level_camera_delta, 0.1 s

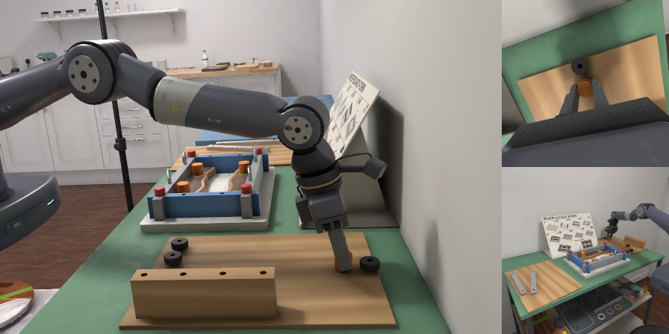R 122 347 648, 25 97 -2, -10 0 -100, 26. Base. Camera 379, -2 28 96, 100 7 0

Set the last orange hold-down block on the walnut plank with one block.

R501497501500500500474 B500500500
